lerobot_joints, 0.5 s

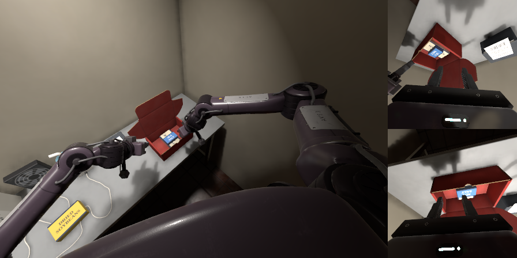R joints 76 40 -99 100 -50 -28 119, 526 -103 139, 41 16 -90, -36 93 0, 46. L joints 24 47 -40 121 -55 -51 92, 483 119 203, 59 -23 -78, 37 93 0, 46. Torso joints 878. Base. Camera 111 -19 740, 57 -18 -80, -31 -95 0
{"right_j1.pos": 75.7, "right_j2.pos": 40.4, "right_j3.pos": -99.5, "right_j4.pos": 99.8, "right_j5.pos": -49.9, "right_j6.pos": -27.8, "right_j7.pos": 119.0, "right_grip.pos": 42, "left_j1.pos": 23.9, "left_j2.pos": 46.7, "left_j3.pos": -39.5, "left_j4.pos": 121.0, "left_j5.pos": -55.3, "left_j6.pos": -51.2, "left_j7.pos": 91.8, "left_grip.pos": 42, "t1.pos": 877.6, "forward.pos": 0.0, "left.pos": 0.0, "turn_left.pos": 0.0}

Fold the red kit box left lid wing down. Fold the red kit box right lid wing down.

{"right_j1.pos": 75.8, "right_j2.pos": 40.8, "right_j3.pos": -99.5, "right_j4.pos": 100.7, "right_j5.pos": -50.2, "right_j6.pos": -28.3, "right_j7.pos": 119.4, "right_grip.pos": 42, "left_j1.pos": 23.5, "left_j2.pos": 47.1, "left_j3.pos": -39.4, "left_j4.pos": 122.0, "left_j5.pos": -55.3, "left_j6.pos": -51.3, "left_j7.pos": 92.2, "left_grip.pos": 42, "t1.pos": 877.6, "forward.pos": 4.1, "left.pos": -1.3, "turn_left.pos": 0.2}
